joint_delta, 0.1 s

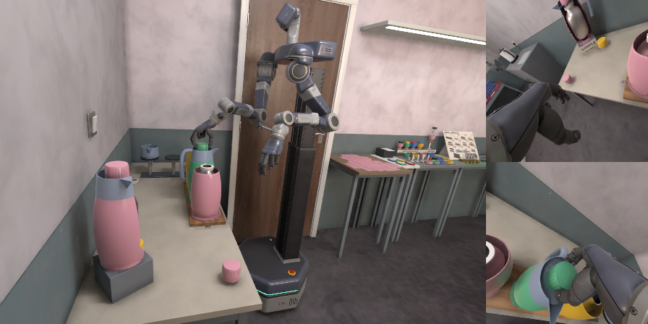R joints -57 35 20 66 -40 -76 50, 505 99 314, 0 -1 -100, 98 -18 0, 54, tips 16 11 124, 24 80 125, 6 79 125, -10 43 56, -22 41 51. L joints -17 -36 43 119 4 -59 34, 269 418 289, -1 0 -100, -67 -74 1, 67, tips 15 -6 124, 24 -87 125, 7 -87 125, -10 -41 65, -22 -39 59. Torso joints 828. Base. Camera 676 1406 635, -28 -92 -29, -96 27 8

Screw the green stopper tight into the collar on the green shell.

R499498500500500501500503t500500500i500503500m500503500r500500500l501500500 L500501500500500499500500t500500500i500499500m500501500r500500500l500500500 B500500500
